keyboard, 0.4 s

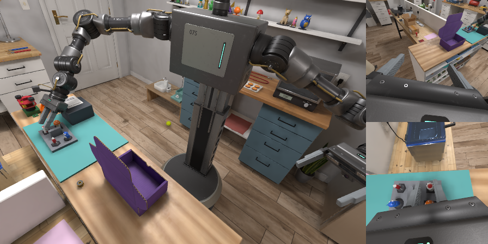R -572 556 604, -36 71 -61, -86 0 50, 31. L 377 355 247, -88 42 -24, -19 17 97, 110. Base. Camera 1510, 6 63 77, 100 -9 0

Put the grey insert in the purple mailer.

R> d45 r13 s10 i2 e10 l2
